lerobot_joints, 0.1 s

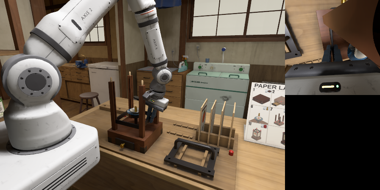R joints 21 40 119 29 29 -48, 487 -104 131, 1 25 -97, -1 97 25, 8. Torso joints 588. Base. Camera -166 -444 482, 83 48 -30, 50 -87 -2
{"j1.pos": 20.7, "j2.pos": 40.2, "j3.pos": 118.9, "j4.pos": 29.5, "j5.pos": 29.1, "j6.pos": -48.1, "grip.pos": 8, "t1.pos": 587.7, "forward.pos": 0.0, "left.pos": 0.0, "turn_left.pos": 0.0}

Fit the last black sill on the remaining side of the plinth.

{"j1.pos": 20.6, "j2.pos": 41.2, "j3.pos": 118.7, "j4.pos": 30.3, "j5.pos": 28.4, "j6.pos": -49.0, "grip.pos": 8, "t1.pos": 587.7, "forward.pos": 0.0, "left.pos": 0.0, "turn_left.pos": 0.0}
